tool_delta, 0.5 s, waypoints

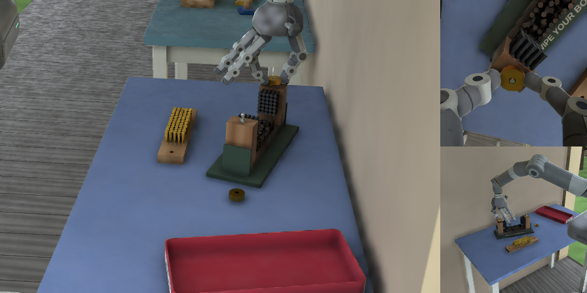R 147 580 1492, 0 100 0, -97 0 -25, 26, tips 0 -27 176, 30 121 160, 0 22 177, -30 122 159. Camera 729, 2 46 89, 100 -4 0

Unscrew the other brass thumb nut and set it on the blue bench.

R501500500500500400484t500514495i500485511m500480492r500485511
